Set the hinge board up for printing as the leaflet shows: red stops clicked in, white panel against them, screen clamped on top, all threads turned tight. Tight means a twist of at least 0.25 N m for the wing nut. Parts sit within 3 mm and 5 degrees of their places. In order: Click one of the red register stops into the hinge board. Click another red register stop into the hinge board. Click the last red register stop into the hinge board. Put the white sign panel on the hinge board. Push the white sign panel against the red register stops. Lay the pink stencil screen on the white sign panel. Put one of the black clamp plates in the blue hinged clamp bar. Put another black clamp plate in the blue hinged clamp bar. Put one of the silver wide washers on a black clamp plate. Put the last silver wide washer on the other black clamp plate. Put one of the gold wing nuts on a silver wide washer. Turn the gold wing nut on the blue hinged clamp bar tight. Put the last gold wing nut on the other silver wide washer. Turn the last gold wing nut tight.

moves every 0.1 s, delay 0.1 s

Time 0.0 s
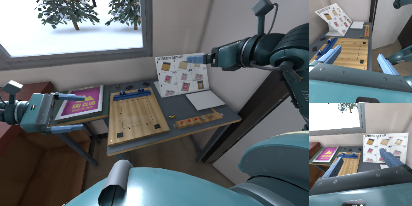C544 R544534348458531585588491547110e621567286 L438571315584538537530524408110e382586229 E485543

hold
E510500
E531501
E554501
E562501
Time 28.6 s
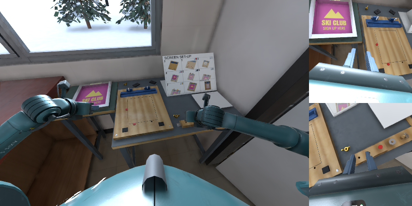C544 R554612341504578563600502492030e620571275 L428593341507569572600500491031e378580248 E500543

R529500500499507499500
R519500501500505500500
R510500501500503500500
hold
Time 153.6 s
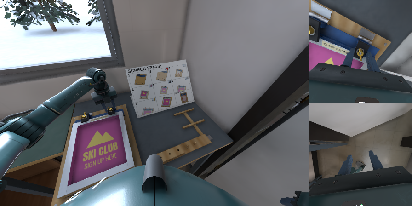C544 R625635254518597517564501423050e620533187 L438614357501600500583500556033e402573292 E500543

hold
hold
hold
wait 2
L500500500500517500500
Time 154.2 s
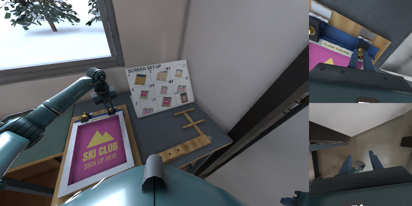C544 R625635254518597517564501423050e620533187 L438614357501600500583500556016e402573292 E500543

L500500500500535500500
L500500500500543499500
L500500500500545499500
L500500500500543500500
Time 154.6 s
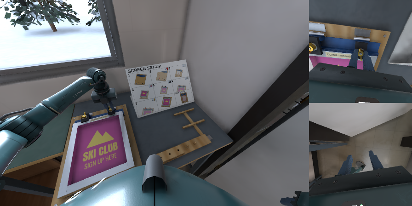C544 R625635254518597517564501423050e620533187 L438614357501600500598499518016e401571293 E500543

L500500500500539500500
L500499500500534499500
L500499500500530499500
L500499500500529500500
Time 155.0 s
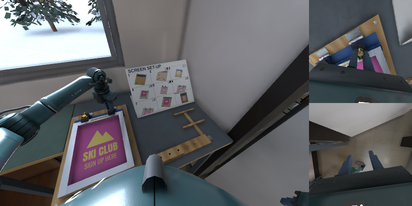C544 R625635254518597517564501423050e620533187 L438614357501600500592499461016e399569293 E500543

L500499500500528500500
L500499500500521500500
L500499500500514500500
L500500500500495500500
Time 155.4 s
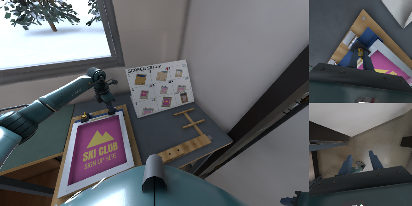C544 R625634254518597517564501423050e620533187 L438614357500600499572499430016e399568293 E500543

hold
hold
hold
hold
L500500500500499500516
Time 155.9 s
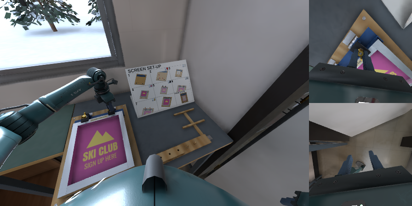C544 R625635254518597517564501423050e620533187 L438614357500600500574499433016e399568293 E500543

hold
hold
hold
L500495500
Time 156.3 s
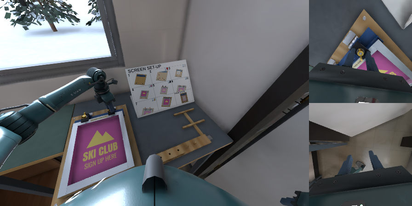C544 R625635254518597517564501423050e620533187 L438614357501600500575499433032e399568293 E500543

L500485500
L500476498501497499500
L499470493504491497500
L498472487508483494509
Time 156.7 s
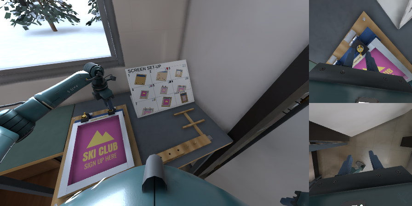C544 R625635254518597517564501423050e619533187 L438607356502600501577499436032e398566293 E500543

L497480481513475492500
L496487477516471492516
L494489476517469494500
L493489477517469495500
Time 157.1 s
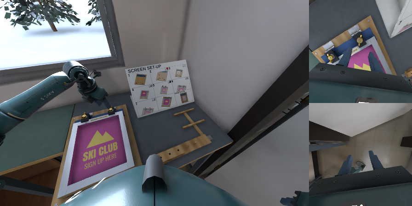C544 R625634254518597517564501423050e620533187 L436598348508597523595500469050e387565282 E500543

L493489477518469497500
L492489478517471499500
L492490480515474501500
L493492483512479502500
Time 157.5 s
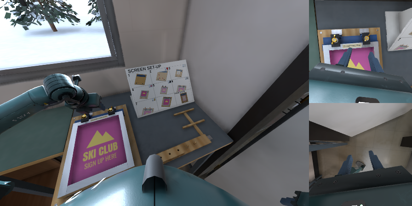C544 R625635254518597517564501423050e620533187 L433593338494587549599499513050e378564268 E500543

L495495488508485502500
L497497493504491501500
L499499497502496501500
hold
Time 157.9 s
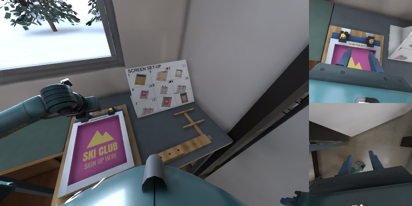C544 R625635254518597517564501423050e620533187 L431591333482581556595499532050e377564267 E500543

L500500500
hold
hold
hold
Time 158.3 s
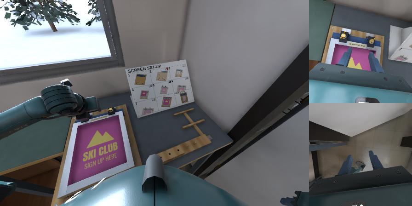C544 R625635254518597517564501423050e620533187 L431591333482581556595499532050e377565267 E500543

hold
hold
hold
hold
